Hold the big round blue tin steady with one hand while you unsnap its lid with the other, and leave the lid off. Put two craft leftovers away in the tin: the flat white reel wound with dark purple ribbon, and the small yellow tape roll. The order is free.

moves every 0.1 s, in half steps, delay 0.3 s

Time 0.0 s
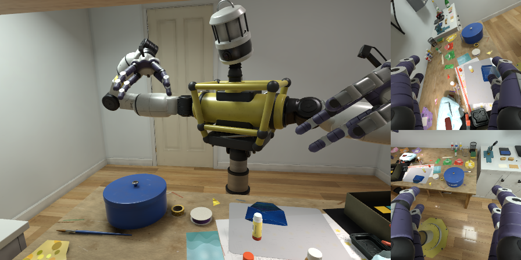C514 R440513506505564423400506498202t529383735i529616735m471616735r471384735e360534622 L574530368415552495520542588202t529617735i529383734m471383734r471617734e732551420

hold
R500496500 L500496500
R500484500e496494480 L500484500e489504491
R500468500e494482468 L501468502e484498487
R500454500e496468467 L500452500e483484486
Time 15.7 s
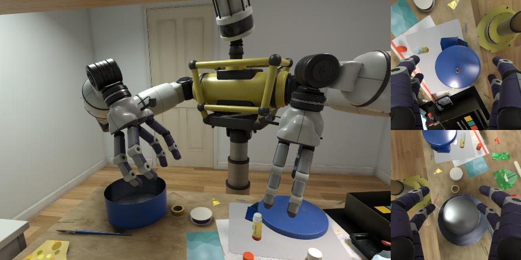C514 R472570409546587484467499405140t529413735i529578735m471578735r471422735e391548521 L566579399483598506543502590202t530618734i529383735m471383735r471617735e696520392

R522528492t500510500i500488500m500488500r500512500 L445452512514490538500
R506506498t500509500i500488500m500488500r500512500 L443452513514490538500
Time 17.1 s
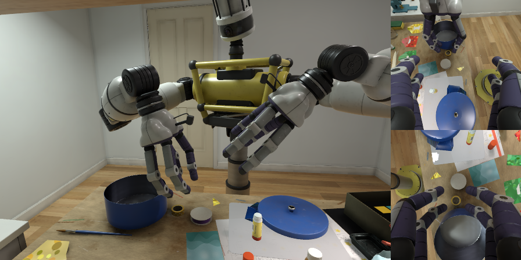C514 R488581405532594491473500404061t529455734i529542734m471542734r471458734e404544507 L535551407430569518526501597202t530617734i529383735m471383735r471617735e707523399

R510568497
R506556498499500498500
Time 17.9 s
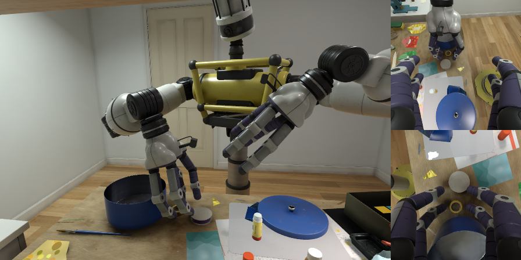C514 R491599404533594491474500404062t529456734i529544734m471544735r471457735e405553509 L535551407430569518526501597202t530617734i529383735m471383735r471617735e708523399

Rt500512500i500488500m500488500r500512500
Rt500512500i500488500m500487500r500512500
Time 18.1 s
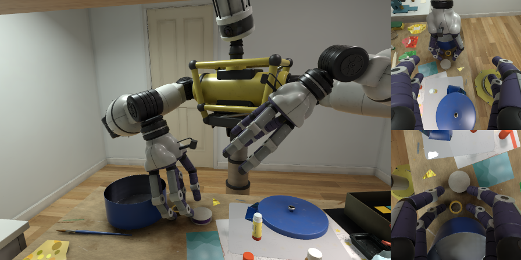C514 R491599404533594491474500404062t529456734i529544734m471544735r471456735e405553509 L535551407430569518526501597202t530617734i529383735m471383735r471617735e708523399

Rt500502499i500496499m500496499r500504499
Rt500511497i500483495m500482495r500518495
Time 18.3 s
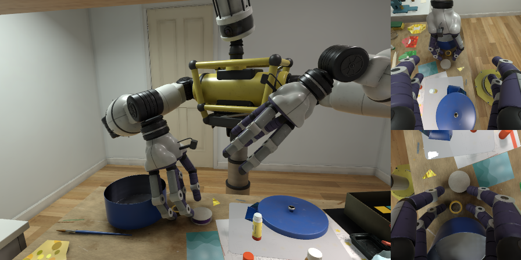C514 R491599404533594491474500404059t529458734i529542734m471543735r471457735e405553509 L535551407430569518526501597202t530617734i529383735m471383735r471617735e708523399

Rt500522492i500469488m500468488r500533488
Rt500529489i500460483m500457482r500543482
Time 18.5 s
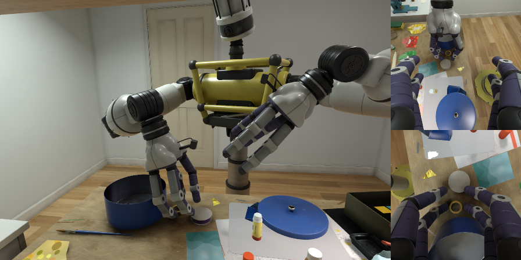C514 R491599404533594491474500404041t529467734i529534735m471534735r471465735e405553509 L535551407430569518526501597202t530617734i529383735m471383735r471617735e708523399

Rt500518492i500475488m500460483r500540483
R500500500t500484507i500522510m500500502r500501502
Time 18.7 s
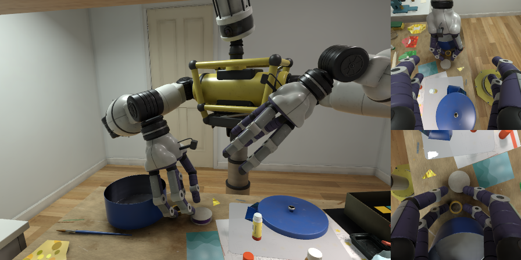C514 R491599404533594491474500404035t529469733i529529733m471532734r471467734e405553509 L535551407430569518526501597202t530617734i529383735m471383735r471617735e708523399

R500488500t500483507i500524510
R501472502
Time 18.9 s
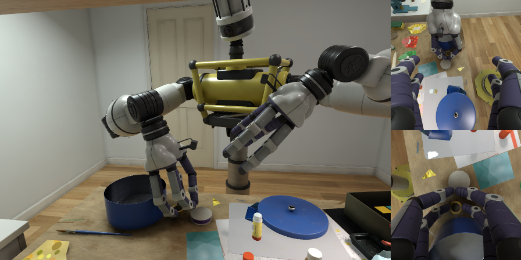C514 R491600404533594491474500404000t529486728i529507725m471529733r471470733e405553509 L535551407430569518526501597202t530617734i529383735m471383735r471617735e708523399

R501456502r500504500
R500444500t500500501i500502500m500497499
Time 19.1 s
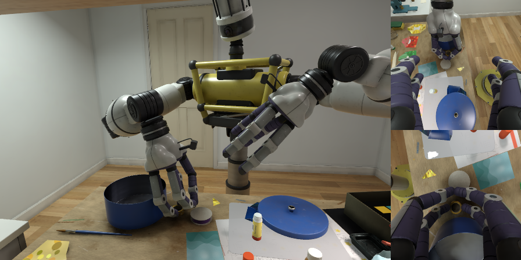C514 R491599404533594491474500404000t529485729i529508726m471529734r471469734e405553509 L535551407430569518526501597202t530617734i529383735m471383735r471617735e708523399

R497426500503500503500t500501500m500496499r500505499
R491414502504500507500e511440473
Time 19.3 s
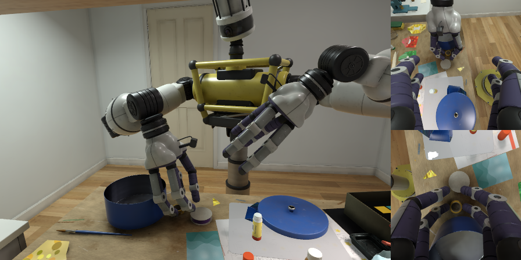C514 R491597404533594491474500404031t529471734i529528734m471532736r471468736e405552508 L535552407430569518526501597202t530617734i529383735m471383735r471617735e708523399

R476408502505500512500m500495498r500506498e508436478
R457416505504500515500e498428486
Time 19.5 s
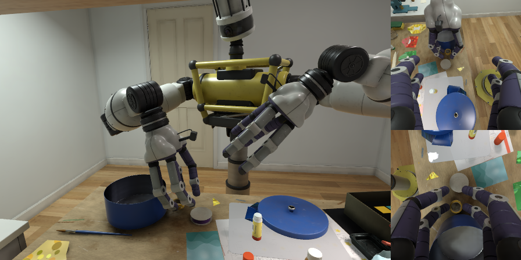C514 R491591404533594490473499404034t529470735i529530735m471532736r471468736e404549508 L535551407430569518526501597202t530617734i529383735m471383735r471617735e708523399

R433438507504500515500m500494497e477412504
R417466510506500513500r500506497e466420518
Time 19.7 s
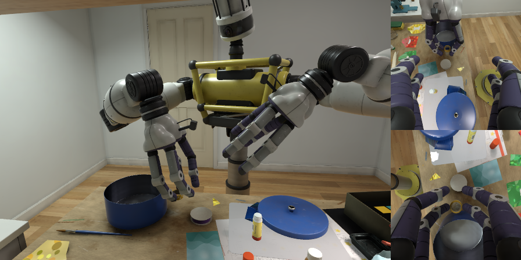C514 R490582404531595491473500404033t529471735i529530734m471532736r471468736e405543505 L535552407430569518526500597202t530617734i529383735m471383735r471617735e708523399

R402488511505500512500m500493498r500507497e458424530
R404504510505500512500e463450531
